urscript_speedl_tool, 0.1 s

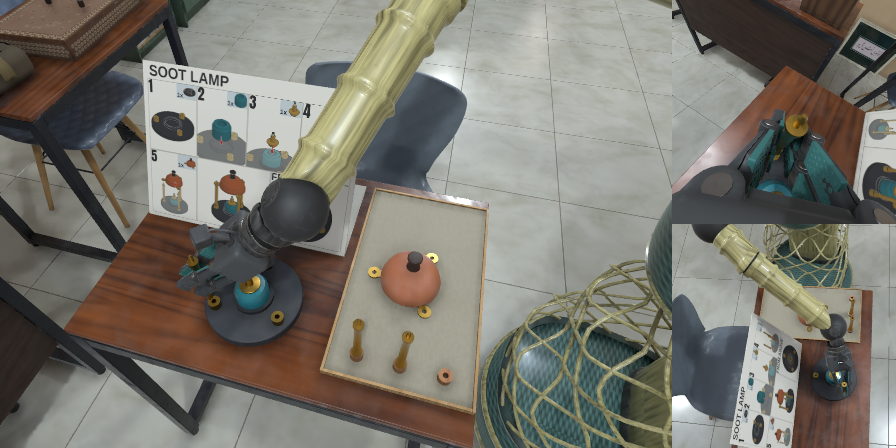R -222 565 346, -72 70 -3, -4 -1 100, 11. Camera 671, -1 78 63, 100 1 0

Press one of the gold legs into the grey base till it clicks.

speedl(in_tool([-0.023, 0.002, 0.017, 0.00, 0.00, 0.00]), a=5)
rq_move(252)
